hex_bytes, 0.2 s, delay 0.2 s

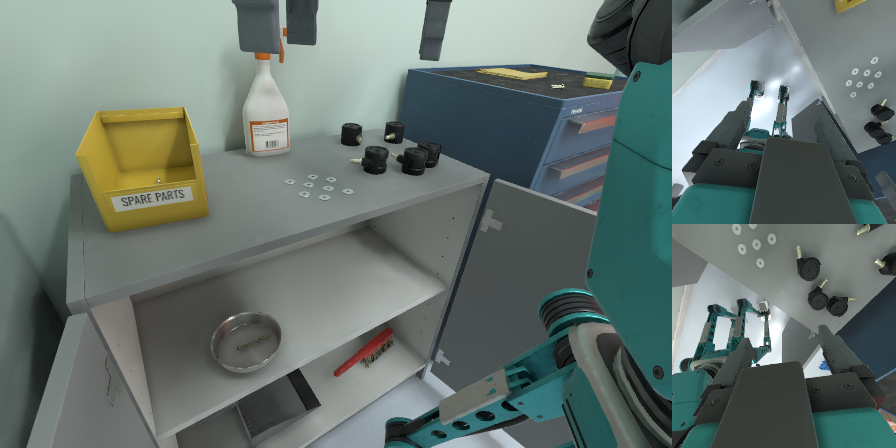R 154 37 602, 0 100 0, 20 0 98, 94. L -44 13 322, 0 100 0, 20 0 98, 94. Camera 642, 3 53 84, 100 -5 0

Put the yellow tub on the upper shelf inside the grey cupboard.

8958388B380A8CB7C76CF7B976A7A7800800800000
